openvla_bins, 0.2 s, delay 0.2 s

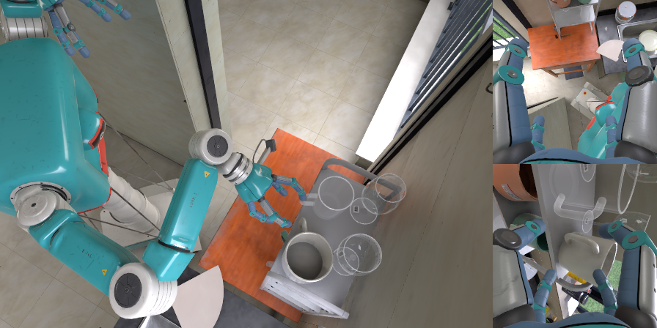R 82 93 777, 71 59 39, -2 57 -82, 82, tips 0 -51 123, 44 0 123, 0 44 123, -44 0 123. L -290 -253 701, 49 61 62, 0 71 -70, 126, tips 0 73 123, 73 0 123, 0 -73 123, -73 0 123. Camera 2153, -1 -37 -93

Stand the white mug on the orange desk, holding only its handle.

130 129 129 132 127 134 104 128 133 128 122 128 128 128 122 128 134 128 128 128 128 128 128 128 128 255 128 128 128 128 128 128 128 128 128 128 128 128
